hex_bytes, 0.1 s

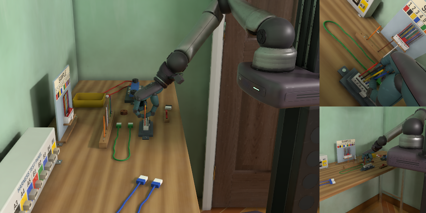R -53 497 1196, -8 100 -5, -94 -9 -32, 0, tips 17 38 106, 19 51 108, 6 45 62, -10 42 56, -22 42 51. Base. Camera 548, 0 35 94, 100 -1 0

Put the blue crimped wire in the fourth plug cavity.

7FE800815800800800FFF800800800800800800800800800800800800800800800800800800
